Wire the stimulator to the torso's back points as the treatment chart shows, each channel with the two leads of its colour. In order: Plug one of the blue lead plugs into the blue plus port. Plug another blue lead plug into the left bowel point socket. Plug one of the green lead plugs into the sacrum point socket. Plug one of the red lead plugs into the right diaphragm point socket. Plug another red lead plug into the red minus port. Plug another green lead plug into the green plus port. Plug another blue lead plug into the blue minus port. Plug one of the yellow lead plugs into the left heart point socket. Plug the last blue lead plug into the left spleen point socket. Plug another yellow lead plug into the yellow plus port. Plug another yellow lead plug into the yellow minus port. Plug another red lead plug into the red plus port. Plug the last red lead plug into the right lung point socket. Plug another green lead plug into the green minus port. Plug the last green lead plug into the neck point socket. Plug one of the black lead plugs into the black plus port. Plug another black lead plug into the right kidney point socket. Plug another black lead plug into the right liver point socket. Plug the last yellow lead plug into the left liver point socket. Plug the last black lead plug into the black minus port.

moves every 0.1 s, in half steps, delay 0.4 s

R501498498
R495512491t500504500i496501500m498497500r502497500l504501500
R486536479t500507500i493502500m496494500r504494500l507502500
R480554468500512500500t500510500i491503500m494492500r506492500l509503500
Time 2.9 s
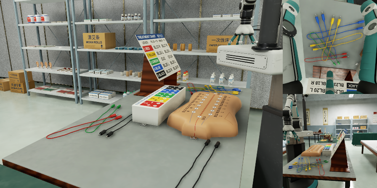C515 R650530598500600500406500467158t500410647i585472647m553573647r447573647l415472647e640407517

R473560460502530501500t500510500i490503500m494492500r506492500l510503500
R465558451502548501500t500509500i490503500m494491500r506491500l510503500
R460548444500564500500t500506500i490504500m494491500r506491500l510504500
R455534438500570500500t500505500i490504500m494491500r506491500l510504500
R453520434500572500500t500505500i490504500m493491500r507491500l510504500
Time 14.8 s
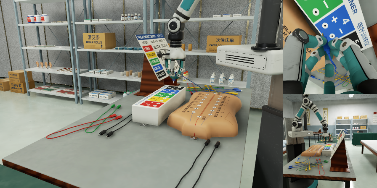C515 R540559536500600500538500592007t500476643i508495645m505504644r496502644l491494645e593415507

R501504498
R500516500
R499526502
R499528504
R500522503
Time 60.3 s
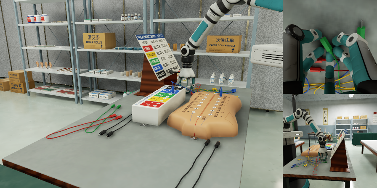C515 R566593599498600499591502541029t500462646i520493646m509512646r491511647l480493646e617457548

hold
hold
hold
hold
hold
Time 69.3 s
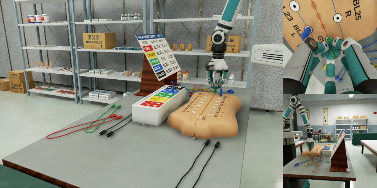C515 R595572542500600501519499598000t500491644i510495645m506506645r498506645l493498645e631417518

R503506497t500494501i503501499m501505499r495504499l495498499
R503498497t500488503i510498502m506511502r490511502l487496502
R503476497t500487503i512498503m507513503r489512503l486495503
R503448500t500491502l488496503
R499422507t500498500i504499501m503504501r497504501l495498501
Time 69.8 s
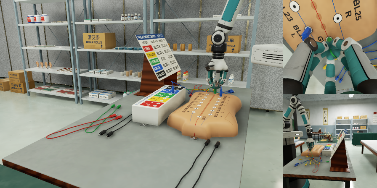C515 R595573542500600501519499598001t500490644i510496644m506506644r497507644l492498644e631417518

R492410519t500501500l500500501
R475424547500504500500i499500500m500499500r501499500
R458446574
R448472592498504499500
R446492598
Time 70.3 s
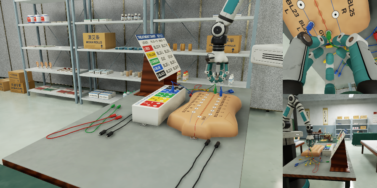C515 R594557544500600501519500598028t500479646i520494647m513518646r487518647l479493646e641410512

R445502600500504500500
R447508596502504501500
R455532584502504501500
R463562568502504501500
R479588542502504501500
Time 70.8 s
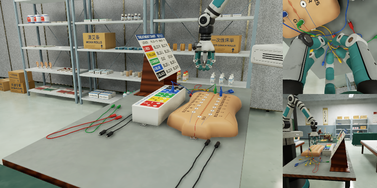C515 R580551568500600499522501597026t500479647i520494647m513517646r488517647l480494647e636416522

R492602516502504501500
R502596501
R503582497502502501500
R503562497502504501500
R503542497
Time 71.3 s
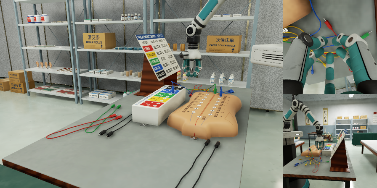C515 R571569584501600499526501596026t500479647i520494647m513517646r488517647l480494647e624434536

R503520497
hold
hold
hold
R503498500
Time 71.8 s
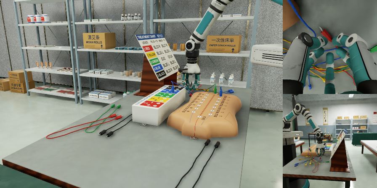C515 R571585584500600500528500596026t500479647i520494647m513517646r488517647l480494647e619443540

Rt500488500
Rt500487500
Rt500486500
Rt500488500
Rt500492500
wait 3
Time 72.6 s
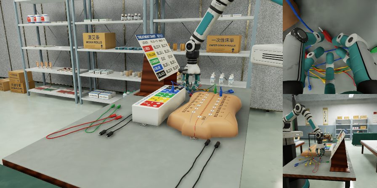C515 R571585584500600500528500596035t500466647i520494647m513517646r488517647l480494647e619443540

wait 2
R503516500499498502500
R503532500
R503532500497500500500
R503524500499500502500
R504518498
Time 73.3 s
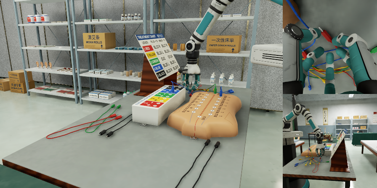C515 R571587584500600499527501596039t500459647i520494647m513517646r488517647l480494647e619444541

R504510498
hold
R501500498
Rt500501500
hold
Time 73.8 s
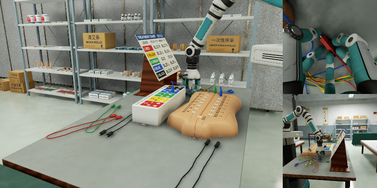C515 R571593584499600498527502596039t500459647i520494647m513517646r488517647l480494647e617449543

Rt500502499m498497500r502496500
Rt500502499m496494500r504495500
Rt500500499
Rt500498501
hold
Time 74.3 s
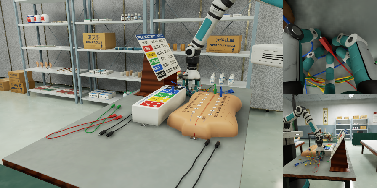C515 R571593584499600498527502596038t500460646i520494647m512517646r488516647l480494647e617449543

hold
hold
hold
hold
hold
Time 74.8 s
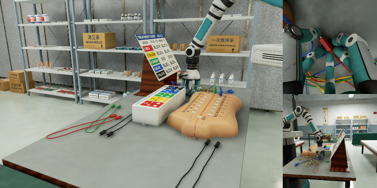C515 R571593584499600498527502596031t500459647i520494647m509511646r491512647l480494647e617449543

R503484500
R503470500
R503476500
hold
hold
hold
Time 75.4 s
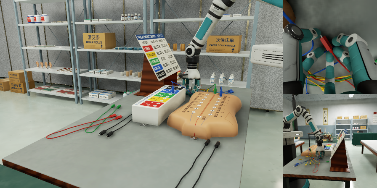C515 R571590584499600498527502596031t500459647i520494647m509511646r492512647l480494647e618447542

hold
hold
R503496500494500501500t500503500i498501500m499499500r501498500l503501500
R503496500487500503500t500506500i495502500m497496500r503496500l506502500
R502496501486500504500t500506500i495502500r503495500
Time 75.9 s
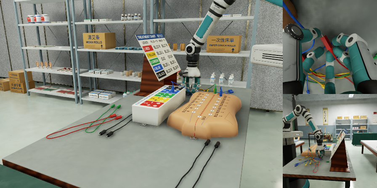C515 R571589584499600498527502596031t500459647i520494647m509511646r492512647l480494647e618446542

R502496501485500506500t500506500i494502500m496496500r504495500l506502500
R503496500485500506500t500506499i494502499m500501499r501500499l506502499
R503496500486500504500t500506499i494502499m500502499l506502499
Rt500506500i498500499l502501499
R503496500
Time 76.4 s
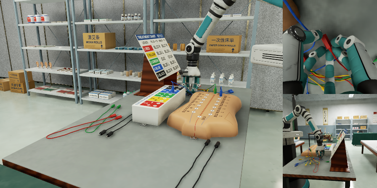C515 R571589584497599488527512595022t500465647i515495647m508509647r493508648l486495647e619448545

Rt500504501
R503494500t500505500
R503494500t500506500i498500499
R503494500t500506500
R501492498t500506500
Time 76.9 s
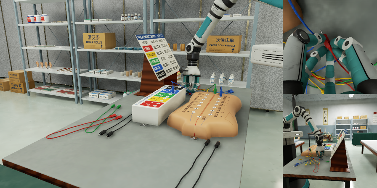C515 R571588584495598482527518594018t500474647i514496647m508510647r493510647l487496648e620449547

R501490498t500506500
R503486497
R504484498503500500500t500510494i484505490m491487491r509487491l517505490
R501480498508500499500t500519487i471509478m483477479r517476478l530509477
R501476498513500497500t500526480i462512466m477469467r523468466l539513464
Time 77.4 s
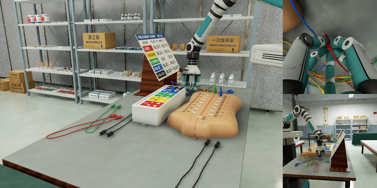C515 R571587584495598482527518594013t500481647i514496647m508511647r493510647l487496648e621448546

R501472496514500496500t500523483m479472469l538513465
R501466496514500496500t500519486i468512470m480474471r520472469l533512469
R503460497514500496500i467512470
R503454497511500496500l533512468
R503446497508500496500
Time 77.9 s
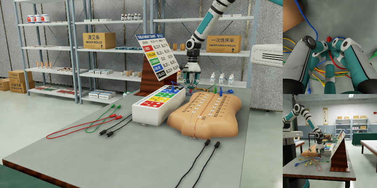C515 R571582584497599490527510596000t500490642i508496644m505505644r496505644l493497645e621442542

R501436498507500498500
R501418498
R502400494500498500500
R498396470500494500500
R495408442500492500500
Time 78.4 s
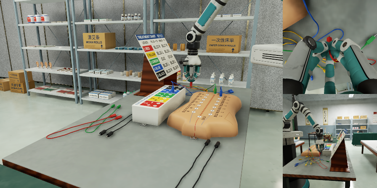C515 R571568584500600500528500596000t500490643i508496645m505505644r496505645l493497645e624433535

R489440412498488499500
R487472392498484499500
R487490383500484500500
R489496380500484500500
R489498380497484500500
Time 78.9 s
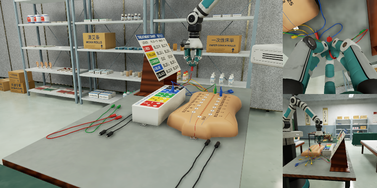C515 R570545572500600500521500598000t500490643i508497645m504505644r496505645l493497645e632418522

R488498382497484500500
R486498381500482500500
R488498379500482500500
R486498381497484500500
R488504385497484500500
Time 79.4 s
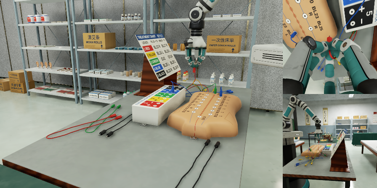C515 R566544540500600500506500600000t500490643i508497645m504505644r496505645l493496645e634412508

R489528393499484502500
R489552409499484502500
R495570442498484499500
R499576476497484500500
R502564494499488502500
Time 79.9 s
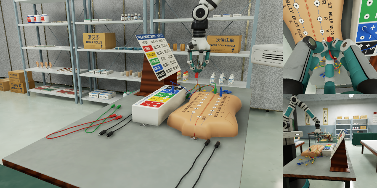C515 R562547508500600501490499599000t500490643i508497645m504505644r496505645l493496645e632411496

R503544500499492502500
R503520500l534513467
R502504501
hold
hold
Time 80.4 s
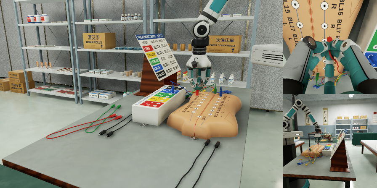C515 R561564499500600500477500597000t500490643i508497645m504506644r496505645l493496646e621419494

Ri467511468
hold
R504500495
R506500489
R509502486
R509506486
R509510486
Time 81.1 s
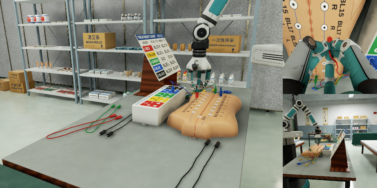C515 R561565499500600500477500597000t500490643i508497645m504506644r496505645l492496646e620419494

R507512485
R507508488
hold
hold
hold
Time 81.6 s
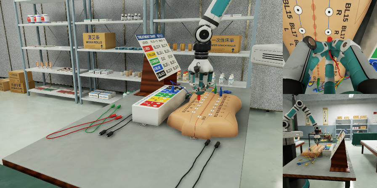C515 R562567495500600500477500597000t500490643i508497645m504506644r495505645l492496646e619420492

R500500497
R497500495
R498500496
R503500500
R504504501
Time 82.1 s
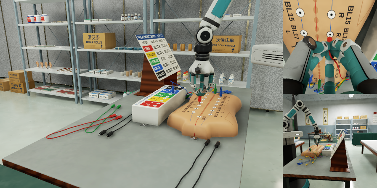C515 R563568495500600500477500597000t500490643i508497645m504505644r495505645l492496646e619420492

R505506504
R503508503
R501510498
R500508497
hold
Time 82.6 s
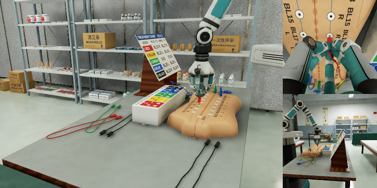C515 R562569495500600500477500597000t500490643i508497645m504505644r495505645l492496646e618421492

R500500497
R498500496
R498506496
R500512497
R500516497
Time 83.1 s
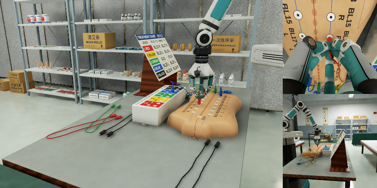C515 R562571494500600500477500597000t500490643i508497645m504505644r496505645l492496646e617422492

R501518498
hold
hold
R501508498t500517487i470511472m482476474r519475472l531512471
Rt500507495i484506487m491489488r509488487l516507486
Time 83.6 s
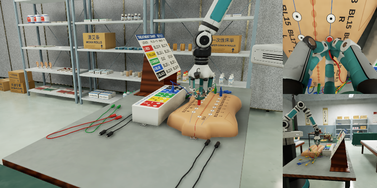C515 R562572494500600500477500597000t500490643i508497645m504506644r496505645l492496646e615423491

R501506498t500494502i504499499m503505500r497505499l496500498
R501498498t500490504i511497502m508511503r492512502l488498501
R501474498t500488504i513496502m509512504r491513503l487497502
R503444503t500492503i511497503r493510503
R508418512500504500500t500498501i505499501m503504501r498504501l496499501
R513406529500508500500i501500500
R522422562500512500500m500499500
R535450593500516500500r500499500
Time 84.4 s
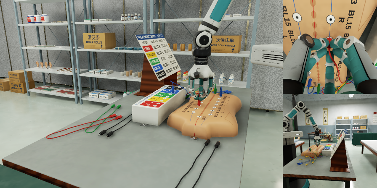C515 R562569494500600500477500597023t500480647i518494646m511515646r489515646l482494646e619420491

R540476610500518500500
R540492615501516498500
R542500617501516498500
R542502617501516498500
R543500618501516498500
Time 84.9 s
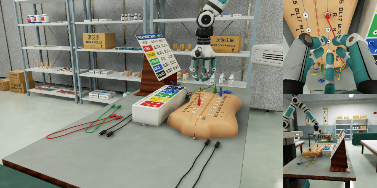C515 R568550509499600500488500599026t500479647i520494646m513517647r488517646l480494646e634410498

R543500618503516500500
R545500616503516500500
R543500615503516500500
R543500615501516498500
R542500617501516498500
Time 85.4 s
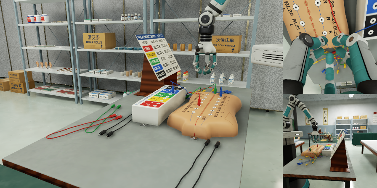C515 R580550545500600499505501600026t500479647i520494646m513517647r488517647l480494646e638411511

R542502617503518500500
R543508615503518500500
R541526608507516498500
R537550600514516496500
R531574582517516495500
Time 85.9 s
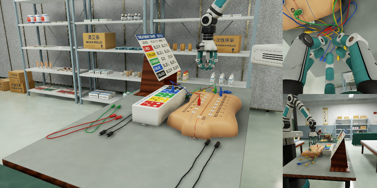C515 R590550573500600499519501598026t500479647i520494646m513517647r488517646l480494646e641415525

R525590567517516495500
R520588552518516494500
R515576538518514494500
R510558526517510495500
R506540518515508494500
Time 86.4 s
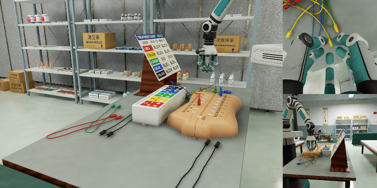C515 R599563601503600507534492594026t500479647i520494646m513517647r487517647l480494646e637428541

R504520508
R502506501
hold
R501498498502500501500
hold
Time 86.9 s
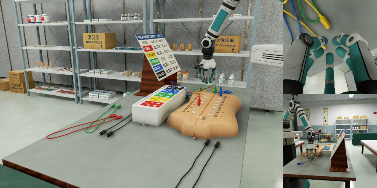C515 R603580610510598520543478588026t500479647i520494646m513516647r487517647l480494646e632438548

hold
Rt500489499
Rt500487500
Rt500476504
Rt500473504
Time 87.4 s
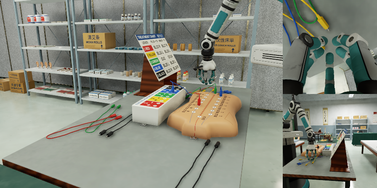C515 R603580610510597521543477587026t500479647i520494646m513516647r487517647l480494646e632438548

Rt500473502
Rt500477499
Rt500479497
Rt500484496
Rt500490497
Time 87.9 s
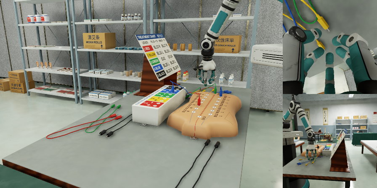C515 R602580610510597521543477587044t500451651i520494646m513516647r487517647l480494646e632438548

hold
hold
hold
hold
R504498498
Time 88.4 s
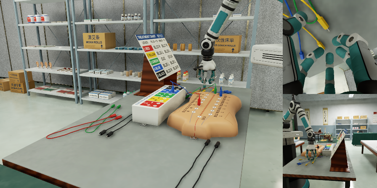C515 R603580610510597521543477587062t500425647i520494646m513516647r487517647l480494646e632438548

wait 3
R503520500
R503540500
R503540500
R501528498
R501516498
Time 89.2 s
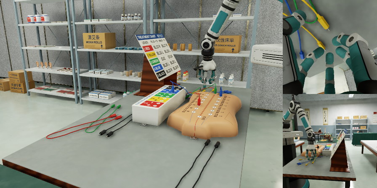C515 R603581610510597521543477587062t500424646i520494646m513516647r487517647l480494646e632439548

R503508500
R512504507
R522502518t500497500
R527500524t500495501
R527500524t500497501
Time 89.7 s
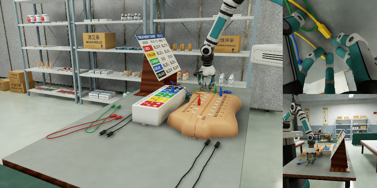C515 R603589610510597521543477587062t500424646i520494646m513516647r487517647l480494646e630444551

R526502521t500499502
R527502524
R524502530t500507503
R522502536t500513502
R521502540t500518501
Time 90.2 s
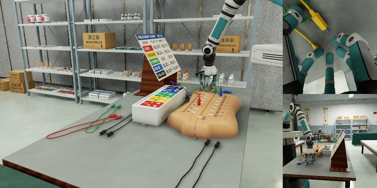C515 R607590616509598520543478587068t500416646i520494646m513516647r487517647l480494646e634445554

R520502539t500517500
R520502539t500514498
R518500538t500504498
R514498524504500498500t500493499
Rt500493501
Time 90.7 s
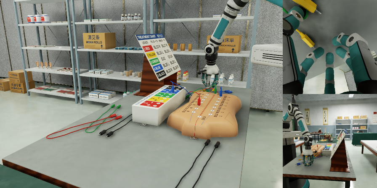C515 R613590625509598519543479588062t500425647i520494646m513516647r487517647l480494646e637448558

R503498503t500497502
Rt500501503
Rt500502503
Rt500502503
R502502507t500499502
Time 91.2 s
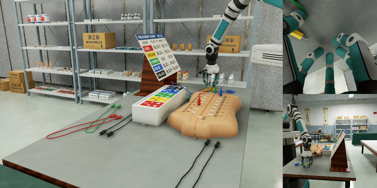C515 R615590631510597520543477587064t500422645i520494646m513516647r487517647l480494646e639450560

R504502521t500497500
R502504533t500497498
R502502535t500502497
R502500535t500508498
R502500535t500516501
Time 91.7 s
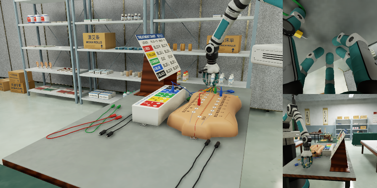C515 R615589632510598519543478588066t500418648i520494646m513516647r487517647l480494646e639451561

R503498528t500516504
R505498517
Rt500509504
Rt500501501
Rt500499502
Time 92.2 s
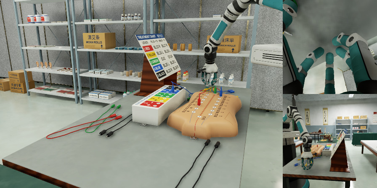C515 R615590640510598520542478588068t500415643i520494646m513516647r487517647l480494646e640456563

Rt500499502
R501498498
R501478498497500500500t500496501
R501450496495500503500t500493499
R491424485496500505500t500499499
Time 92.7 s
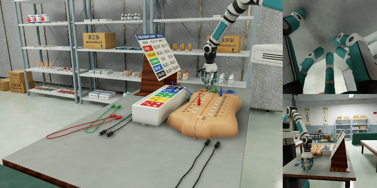C515 R616589642510597520543477587063t500422647i520494646m513516647r487517647l480494646e640456563

R478416464t500504499
R460434442t500506499
R448462424
R442482416
R440490415498500499500
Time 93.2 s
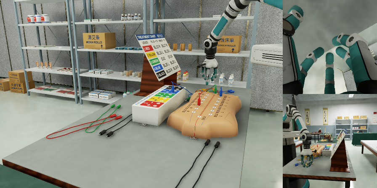C515 R614578639508598518543481588066t500418647i520494646m513516647r487517647l480494646e641445558

R439494414
R439494414
R440494412
R440496412
R441498414
